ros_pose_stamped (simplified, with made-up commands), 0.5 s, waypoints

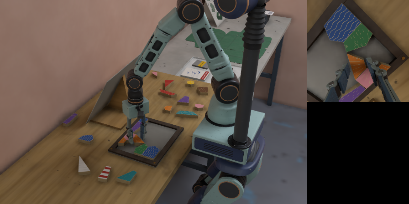R 348 170 42, 0 0 -100, 52 85 0, 45. Base. Camera -345 1352 1086, 39 -75 -54, -89 -46 -1
pose: {position: {x: 0.3480, y: 0.1701, z: 0.0419}, orientation: {x: 0.273, y: 0.962, z: 0.000, w: 0.001}}
gripper: {position: 0.0447}
base: {forward: 0.0000, left: 0.0000, turn_left: 0.000}

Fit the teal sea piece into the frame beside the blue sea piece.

pose: {position: {x: 0.3345, y: 0.1173, z: 0.0932}, orientation: {x: 0.349, y: 0.937, z: -0.002, w: -0.001}}
base: {forward: -0.0002, left: -0.0001, turn_left: 0.000}
